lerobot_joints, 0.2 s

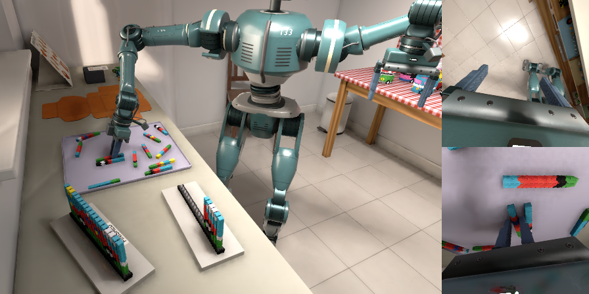R joints 75 78 -109 102 -125 53 -96, 414 -476 26, 25 -23 -94, 67 74 0, 18. L joints -1 116 14 112 119 -91 26, 349 391 362, 0 0 -100, 0 -100 0, 110. Torso joints 390. Base. Camera 1187 164 628, -82 -24 -51, -31 95 4
{"right_j1.pos": 74.7, "right_j2.pos": 77.8, "right_j3.pos": -109.2, "right_j4.pos": 101.5, "right_j5.pos": -125.1, "right_j6.pos": 52.6, "right_j7.pos": -96.5, "right_grip.pos": 17, "left_j1.pos": -0.6, "left_j2.pos": 115.6, "left_j3.pos": 13.7, "left_j4.pos": 112.3, "left_j5.pos": 118.5, "left_j6.pos": -91.3, "left_j7.pos": 26.0, "left_grip.pos": 100, "t1.pos": 389.8, "forward.pos": 0.0, "left.pos": 0.0, "turn_left.pos": 0.0}

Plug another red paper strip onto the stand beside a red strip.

{"right_j1.pos": 75.9, "right_j2.pos": 77.1, "right_j3.pos": -111.3, "right_j4.pos": 100.6, "right_j5.pos": -125.2, "right_j6.pos": 51.6, "right_j7.pos": -96.0, "right_grip.pos": 17, "left_j1.pos": -0.6, "left_j2.pos": 115.6, "left_j3.pos": 13.8, "left_j4.pos": 112.3, "left_j5.pos": 118.5, "left_j6.pos": -91.4, "left_j7.pos": 26.0, "left_grip.pos": 100, "t1.pos": 389.3, "forward.pos": -0.2, "left.pos": 0.1, "turn_left.pos": 0.0}
